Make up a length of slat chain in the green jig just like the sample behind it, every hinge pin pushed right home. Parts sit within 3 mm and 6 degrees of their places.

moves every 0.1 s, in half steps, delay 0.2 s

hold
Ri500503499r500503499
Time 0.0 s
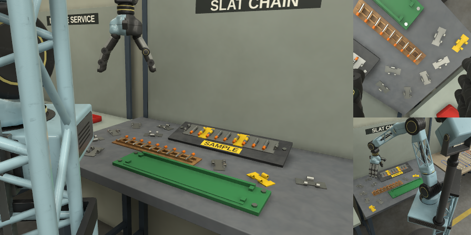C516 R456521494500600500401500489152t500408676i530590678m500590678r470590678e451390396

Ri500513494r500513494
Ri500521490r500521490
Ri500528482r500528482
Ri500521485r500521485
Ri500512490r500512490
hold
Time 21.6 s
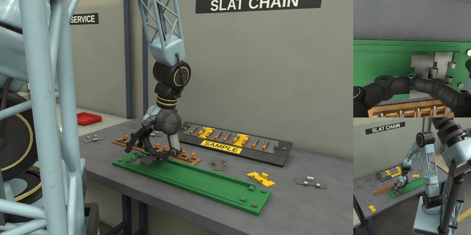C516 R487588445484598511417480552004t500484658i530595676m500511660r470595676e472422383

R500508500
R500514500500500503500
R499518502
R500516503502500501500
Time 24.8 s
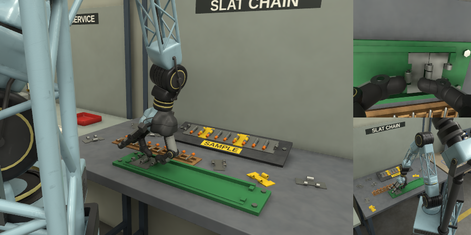C516 R484589447483598512417479552016t500479658i530616665m500518661r470616665e473423385

R402484541500496500500i500505496r500505496
R394494545499494502500i500505496r500505496
R391498545499492502500i500505495r500505495
R393500544500492500500e457502533
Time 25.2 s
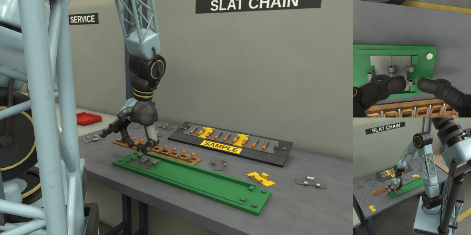C516 R466584455483598511416480550016t500479658i530620661m500518661r470620661e463419385

R393500544502492501500e455504532
R393498547500492503500
R394498545500494503500
R394500545500494500500
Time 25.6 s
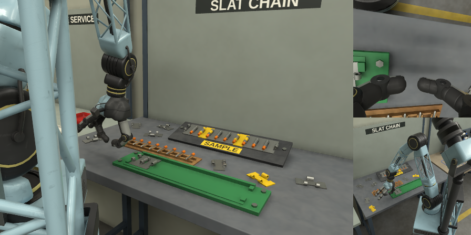C516 R443584464482598510413480545016t500479658i530624657m500518661r470624657e453420392

R393500544500494500500
R395502543502494501500
R402506541500494503500
R417512534
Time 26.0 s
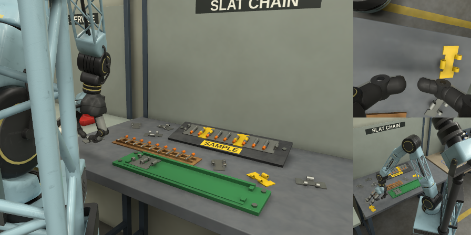C516 R420584473482598508411480542016t500479658i530624657m500518661r470624657e444422399

R436518528
R462522515
R485522507
R499514502
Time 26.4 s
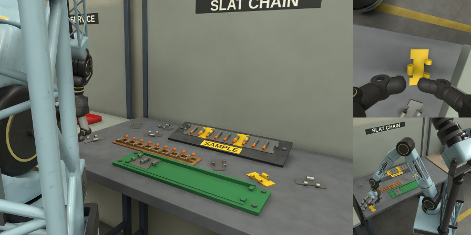C516 R404587480481598508410480540016t500479658i530625657m500518661r470625657e436426407

hold
hold
R501516498
R503532500
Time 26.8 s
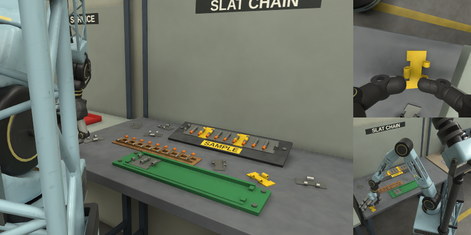C516 R403590480481598508411479540016t500479658i530625657m500518661r470625657e436428410

R503538500
R501530498
R501516498
hold
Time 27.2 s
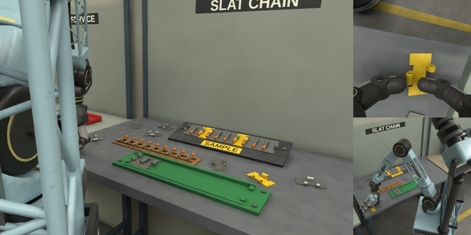C516 R403596480481598508411479540016t500479658i530625657m500518661r470625657e436430414

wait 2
Rt500502500m500498500
Rt500505500m500494500
Rt500505500
Rt500505500m500494500
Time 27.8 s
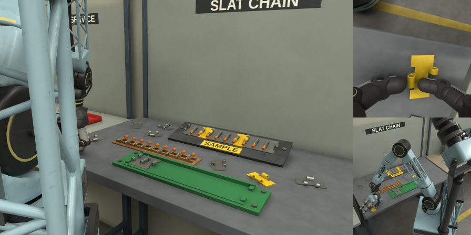C516 R403597480481598508411479540016t500479658i530625657m500518661r470625657e437431415

Rt500504499m500494499
Rt500504499m500494499
Rt500502498i500499501m500495497r500499501
Rt500507495i500496504m500486491r500496504
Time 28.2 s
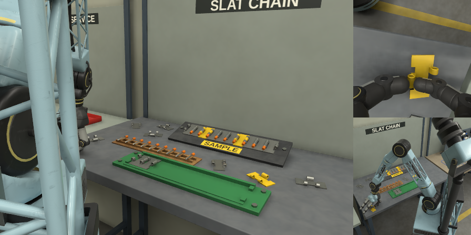C516 R403597480481598508411479540005t500484658i530625657m500512661r470625657e437431415

Rt500513491i500493506m500478484r500493506
Rt500515490i500493506m500476483r500493506
Rt500516489i500492506m500474482r500492506
Ri500492506r500492506
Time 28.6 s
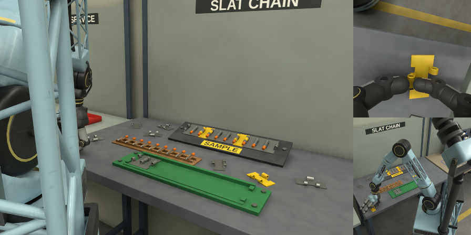C516 R403597480481598508411479540004t500484658i530620661m500511661r470620661e437431415

Ri500492506r500492506
Ri500492505r500492505
Ri500492505r500492505
R500498500i500492505r500492505
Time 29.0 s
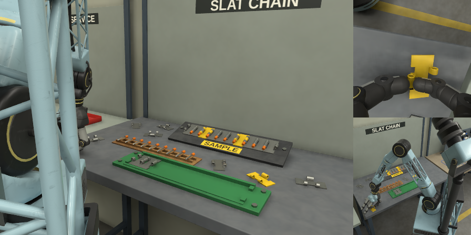C516 R403597480481598508411479540004t500484658i530611667m500511661r470611667e437431415

R500482500i500492505r500492505
R504464498i500492504r500492504
R517452490
R537450482
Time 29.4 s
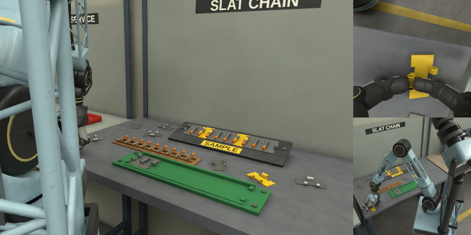C516 R403594480481598508411479540004t500484658i530602673m500511661r470602673e437431414

R565458470500500500500i500496501r500496501
R589472461500502500500
R603486455500504500500
R607494453500506500500
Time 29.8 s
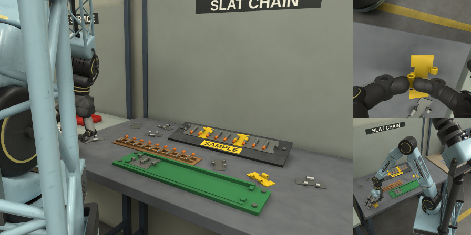C516 R413585475481598509411479540004t500484658i530596676m500511661r470596676e440424404

R608498452500506500500
R609500450500506500500
R608500452498506499500
R606500451498506499500
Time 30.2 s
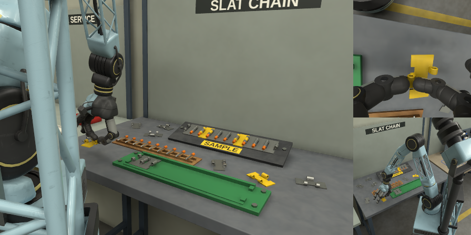C516 R436584466481598510412478543004t500484658i530594676m500511661r470594676e451421395

R608500452498506499500
R609500450498506499500
R608500452500506500500e529498474
R607500453500506500500e530500475
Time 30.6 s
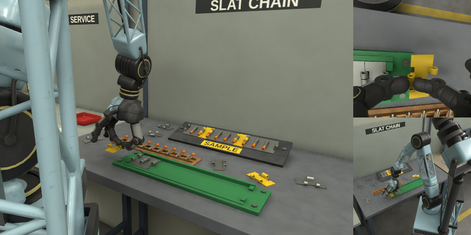C516 R459584455481598510414479547004t500484658i530594676m500511661r470594676e460419387

R607500453498506499500
R603504455
R587508461
R568512470500502497500
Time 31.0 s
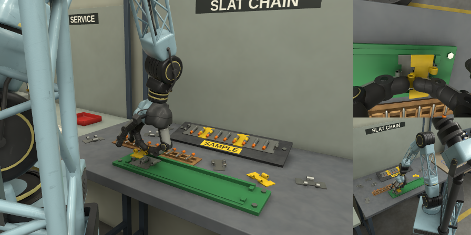C516 R482584446481598511417478551004t500484658i530594676m500511661r470594676e467419381

R543516481
R519518491
R504512498
R501504498500500500500
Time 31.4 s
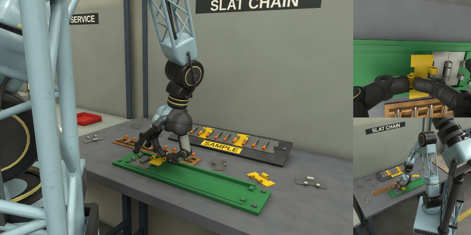C516 R495587440482598511417479551004t500484658i530594676m500511661r470594676e474421379

R498500499
hold
hold
hold
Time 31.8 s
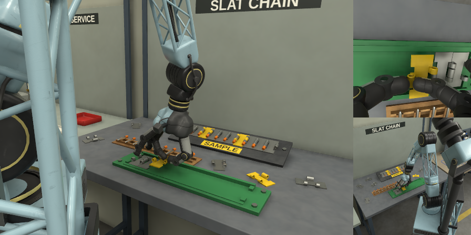C516 R495588440482598511417479551004t500484658i530594676m500511661r470594676e476422380

R501508498500500503500
R503516500502500504500
R502518501
R500516503502500501500
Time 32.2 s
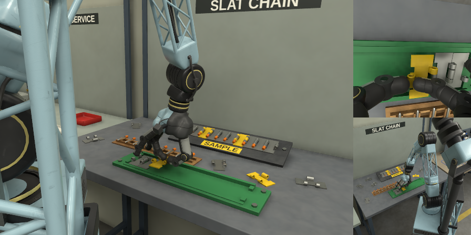C516 R495589440481598512417478551004t500484658i530594676m500511661r470594676e477423380

R495514504
R494512505
R490506507
R488502506
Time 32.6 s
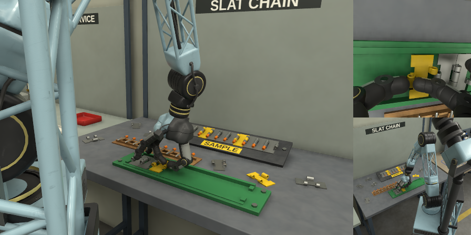C516 R495593441480597512417477551004t500484658i530594676m500511661r470594676e481425382

R492500504
R495500504
hold
hold
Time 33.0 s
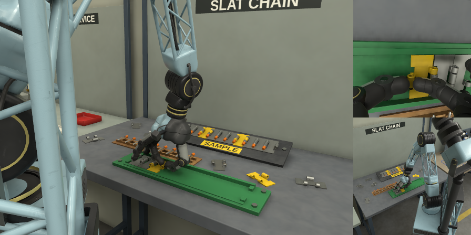C516 R493594442480597512417477551004t500484658i530594676m500511661r470594676e481425383

hold
Rt500512493m500480487
Rt500504498m500492496
Rt500499500m500500501
Rm500501500
Rt500499500
Rt500498500m500502500
Rt500496500i500504498m500505500r500504498
Rt500494500i500512494m500507500r500512494
Rt500497499i500516491m500506499r500516491
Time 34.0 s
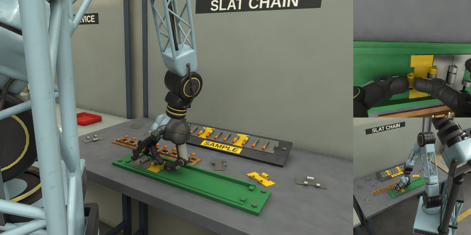C516 R493594442480597512417477551007t500483659i530594676m500512661r470594676e480425383

Ri500521488m500503499r500521488
hold
Ri500511492r500511492
Ri500508494r500508494
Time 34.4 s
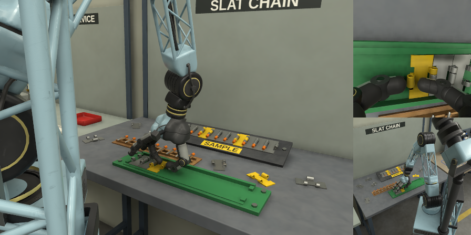C516 R493594442480597512417477551016t500479658i530613666m500518660r470613666e480425383

hold
R500496500i500505496r500505496
R497480500
R491464506
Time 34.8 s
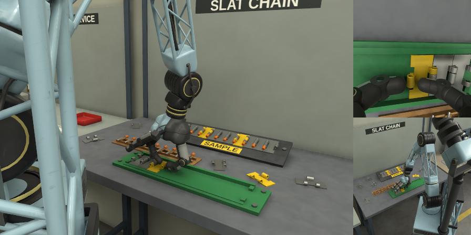C516 R493594442480597512417477551016t500479657i530623658m500518660r470623658e480425383

R470458525
R446464548500502500500
R425476567500508500500
R411486577498512499500
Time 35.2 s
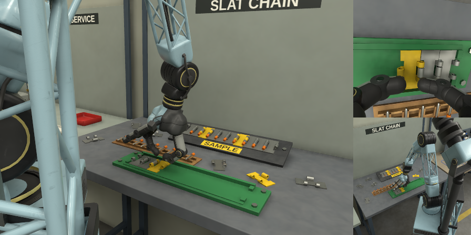C516 R489587446480597513417477551016t500479658i530625657m500518660r470625657e475422381

R408494581498512499500
R408498581500514500500
R411500577502514501500
R412500575500514500500e477510540
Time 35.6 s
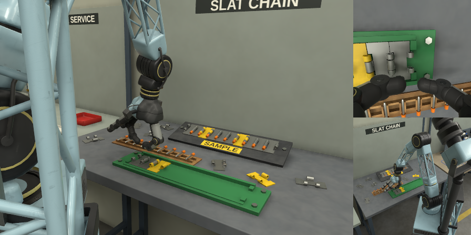C516 R470584462482598513422478558016t500479658i530625657m500518660r470625657e465421388

R411500577500514500500e489514539
R410500581500514500500e495518541
R406498583501514498500e496522544
R405500582501516498500e495526548
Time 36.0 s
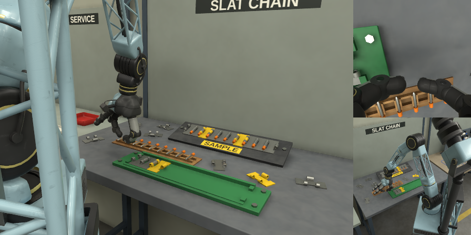C516 R451584478484598514428479567016t500479658i530625657m500518660r470625657e459424397

R408502581502514501500e480526552
R410502578502512501500e461524555
R418508570502510501500
R432514557
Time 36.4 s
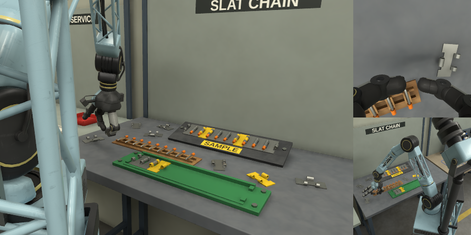C516 R431584495486598515436480574016t500479658i530625657m500518660r470625657e456429408

R458520539
R479524519
R493518507
R499510502
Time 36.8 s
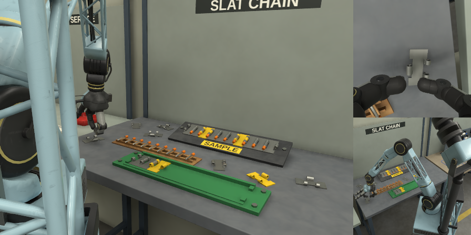C516 R418588506487598516438480576016t500479658i530625657m500518660r470625657e448434418

hold
hold
R501502498
R501516498
R501530498
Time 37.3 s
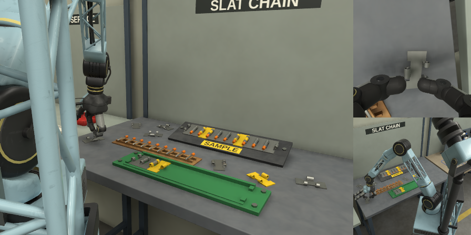C516 R418590506487598516438479576016t500479657i530625657m500518660r470625657e447436420

R501536498
R501530498
R500516500
hold
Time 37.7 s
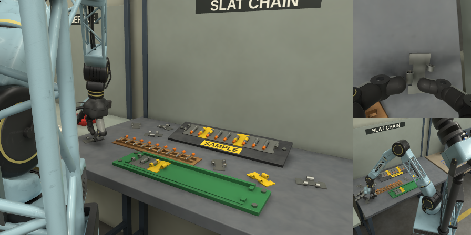C516 R418595506487598516438479576016t500479657i530625657m500518660r470625657e448438423

hold
hold
Rt500503501m500496500
Rt500505501m500495500
Rt500505500m500495500
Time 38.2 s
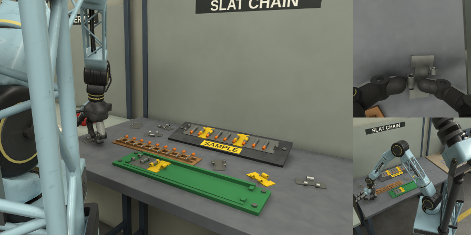C516 R418597506487598516438479576016t500479658i530625657m500518660r470625657e447439424

Rt500505500m500495500
Rt500504500m500495500
Rt500504500m500495500
Rt500501498m500496497
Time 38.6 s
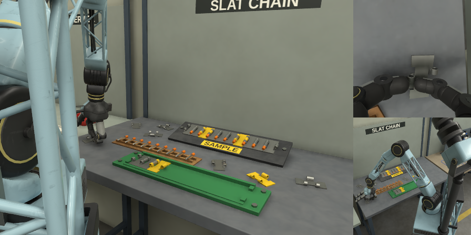C516 R418597506487598516438479576005t500484658i530625657m500512660r470625657e447439424

R500502500t500507494i500497503m500486491r500497503
Rt500512491i500493506m500478485r500493506
Rt500515490i500492507m500476483r500492507
Rt500516490i500492506m500475483r500492506
Ri500492506r500492506
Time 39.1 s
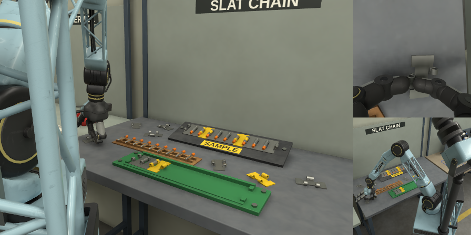C516 R418597506487598516438479576004t500484658i530621660m500512660r470621660e447439424

Ri500492506r500492506
Ri500492505r500492505
Ri500492505r500492505
R501490498
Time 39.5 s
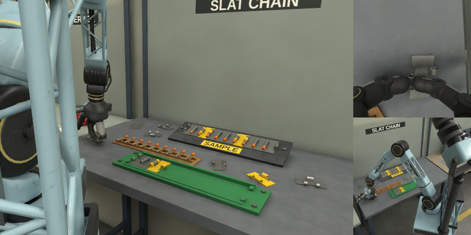C516 R418597506487598516438479576004t500484658i530612667m500512660r470612667e447439424

R501470498i500494504r500494504
R511452491i500494503r500494503
R529444476
R553454457498496499500
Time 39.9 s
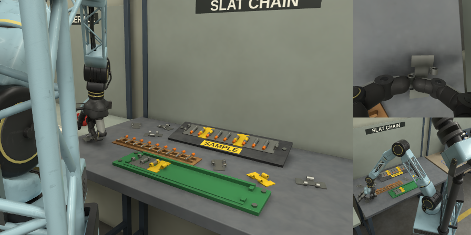C516 R419593506487598516438479576004t500484659i530604672m500511661r470604672e448438423

R577468437498492499500i500497501r500497501
R588482425500490500500i500496502r500496502
R594492420500490500500e534472438
R594498420500488500500e513474448
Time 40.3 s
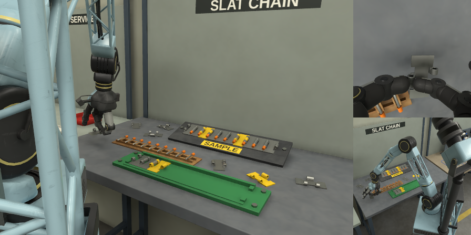C516 R431585495487598516435480573004t500484659i530599675m500511661r470599675e453430411

R594500420497486500500e503476455
R597500419498488499500e503478458
R596500421498488499500e517484456
R593500421498488499500e532488454
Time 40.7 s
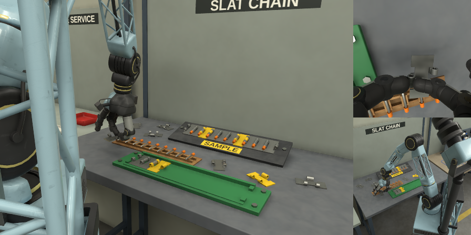C516 R452584478485598515429479567004t500484659i530596676m500511661r470596676e458425399

R593498421498486499500e538490453
R594500420498486499500e540492455
R594500420498488499500e538494453
R596500416498488499500e537496455
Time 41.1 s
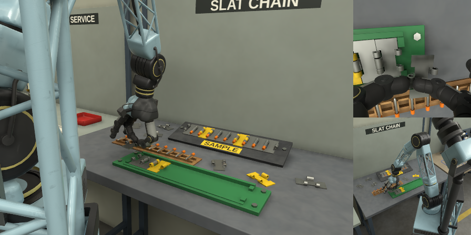C516 R471584462484598513422479560004t500484659i530596676m500511661r470596676e465422389

R597500419498490499500e536498457
R592504423498492499500e534502463
R578508432e531504470
R559512449500498500500e528506481
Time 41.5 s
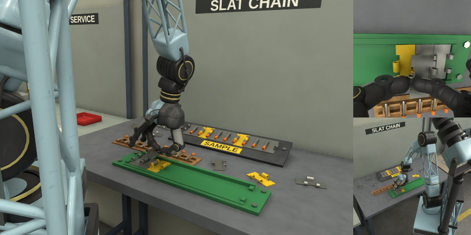C516 R492584445483598512418480553004t500484659i530596676m500511661r470596676e473421379

R536518470
R518520486
R505512496498500499500
hold
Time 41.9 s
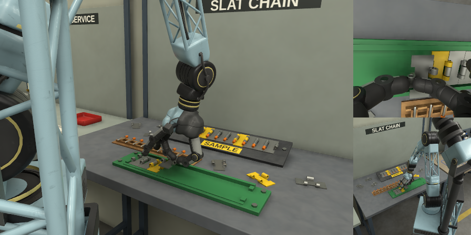C516 R503587435483598512417479552004t500484659i530596676m500511661r470596676e480422374

hold
hold
R501508498
R500516500
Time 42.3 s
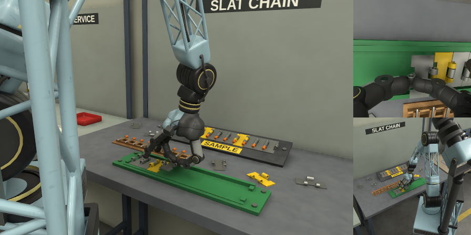C516 R503588435483598511417480552004t500484659i530596676m500511661r470596676e481423375

R500518500
R500516503
R497514505
R494510505
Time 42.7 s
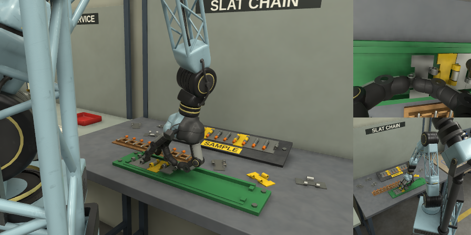C516 R504591435483598511417480552004t500484659i530596676m500511661r470596676e483424377

R491506506
R488502506
R491502506
R495500504
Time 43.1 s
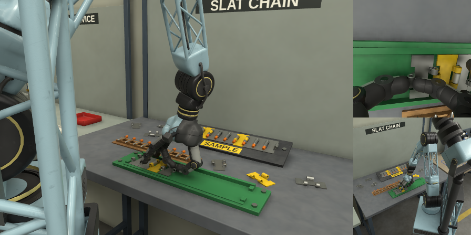C516 R502593436483598511417480552004t500484659i530596676m500511661r470596676e484425378

hold
hold
Rt500513492i500499500m500481488r500499500
Rt500504498m500493497
Rt500499500i500501500m500500501r500501500
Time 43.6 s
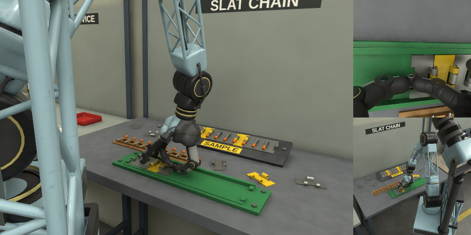C516 R501594437483598511417480552004t500484659i530596676m500511661r470596676e484425379

Ri500501500m500501500r500501500
Rt500499500
Rt500498500m500502500
Rt500496500i500505497m500505500r500505497
Rt500495500i500515491m500507500r500515491
Rt500497499i500517490m500505499r500517490
Ri500516490r500516490
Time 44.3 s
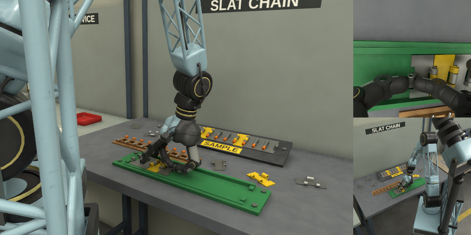C516 R501594437483598511417480552008t500482659i530597676m500513661r470597676e484425379

Ri500515489r500515489
Ri500512491r500512491
hold
Ri500504496r500504496
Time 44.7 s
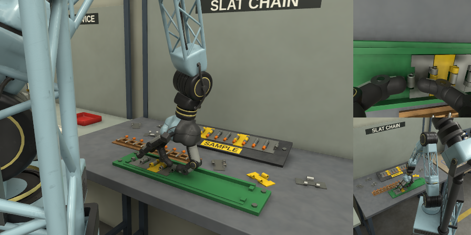C516 R501594437483598511417480552015t500479658i530616664m500518660r470616664e484425379

R497496500
R498482503i500501499r500501499
R496466509
R488460533498498499500
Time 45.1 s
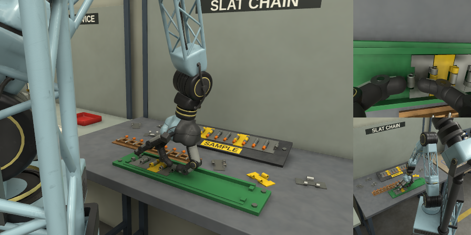C516 R501593437483598511417480552016t500479658i530623658m500518660r470623658e484425379

R478462563
R468474593500492500500
R462486608502488501500
R462496615500482500500
